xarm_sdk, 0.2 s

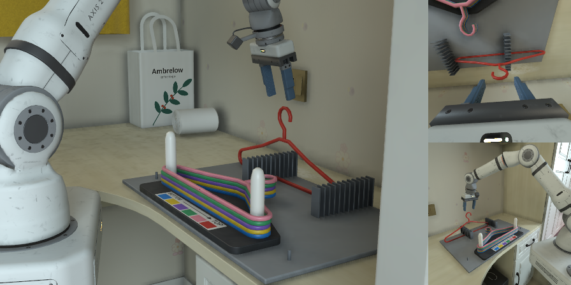R 572 442 228, 23 9 -97, -36 93 0, 64. Base. Camera 225 -839 413, 14 96 -22, 99 -15 0
arm.set_servo_cartesian([572.3, 442.3, 228.3, -179.9, 14.5, -159.1])
arm.set_gripper_position(495)
base.move(0.0, 0.0, 0.0)

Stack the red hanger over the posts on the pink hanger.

arm.set_servo_cartesian([576.8, 444.8, 209.1, -179.9, 14.5, -159.2])
